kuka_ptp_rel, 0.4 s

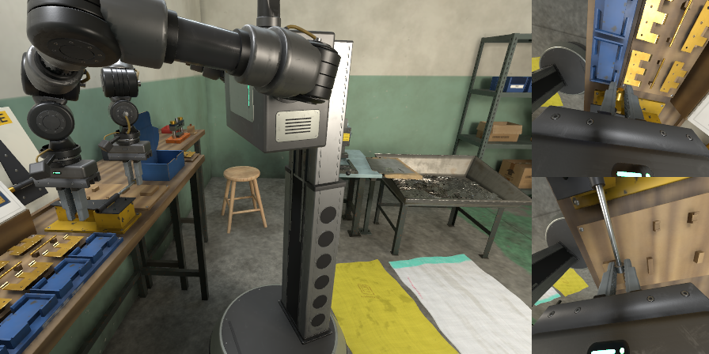R joints 109 12 -126 117 -54 3 -56, 441 -122 64, 0 0 -100, 91 -41 0, 15. L joints 103 12 -115 90 -67 13 54, 549 113 89, 0 0 -100, 91 -42 0, 15. Torso joints 747. Base. Camera 371 782 396, -35 -86 -37, -93 37 0

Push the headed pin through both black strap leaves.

R: PTP_REL {A1 -0.21, A2 -1.29, A3 0.49, A4 -1.49, A5 -0.16, A6 0.79, A7 0.17}
R: GRIP(0.5)
L: PTP_REL {A1 -0.02, A2 0.06, A3 -0.02, A4 -0.01, A5 0.03, A6 0.00, A7 -0.07}
L: GRIP(0.0)
